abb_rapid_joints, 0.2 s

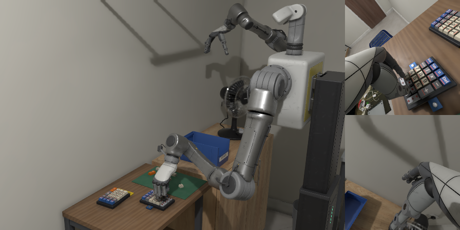R joints 76 77 -35 134 83 -101 75, 536 -256 1382, 0 0 -100, 100 -6 0, 104, tips 9 -10 133, 25 112 135, 7 113 135, -11 113 131. L joints 0 24 -20 111 -7 -114 108, 439 390 849, 0 -11 -99, 1 -99 11, 11, tips 15 -31 134, 16 -70 135, 6 -47 80, -11 -44 71. Torso joints 860. Base. Camera -365 1536 1647, 52 -80 -30, -83 -55 1
T_ROB_R: MoveAbsJ [75.8,76.6,-34.8,134.4,83.0,-101.3,75.5], vmax, fine, tool0;
T_ROB_R: g_MoveTo 103.7;
T_ROB_R: Set_thumb [8.8,-10.0,133.1];
T_ROB_R: Set_index [24.9,112.3,134.9];
T_ROB_R: Set_middle [6.5,112.7,135.3];
T_ROB_R: Set_ring [-11.4,113.2,131.3];
T_ROB_L: MoveAbsJ [0.2,24.2,-19.7,111.2,-6.7,-113.6,107.7], vmax, fine, tool0;
T_ROB_L: g_MoveTo 11.5;
T_ROB_L: Set_thumb [15.3,-31.1,134.4];
T_ROB_L: Set_index [16.5,-70.5,135.3];
T_ROB_L: Set_middle [6.5,-46.9,79.8];
T_ROB_L: Set_ring [-10.6,-43.6,71.0];
Set_torso [859.6];
Set_base [0.0,0.0,0.0];

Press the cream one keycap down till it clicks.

T_ROB_R: MoveAbsJ [75.9,76.6,-34.7,134.5,83.1,-101.3,75.5], vmax, fine, tool0;
T_ROB_R: Set_thumb [8.8,-9.9,133.1];
T_ROB_R: Set_index [24.9,112.2,134.9];
T_ROB_R: Set_middle [6.5,112.7,135.4];
T_ROB_R: Set_ring [-11.4,113.0,131.4];
T_ROB_L: MoveAbsJ [-0.1,25.4,-21.3,114.3,-6.5,-113.5,104.4], vmax, fine, tool0;
T_ROB_L: Set_thumb [14.9,-30.9,134.6];
T_ROB_L: Set_index [15.5,-70.2,136.2];
T_ROB_L: Set_middle [6.3,-46.8,79.4];
T_ROB_L: Set_ring [-10.6,-43.4,70.6];
Set_base [-0.1,0.0,0.0];
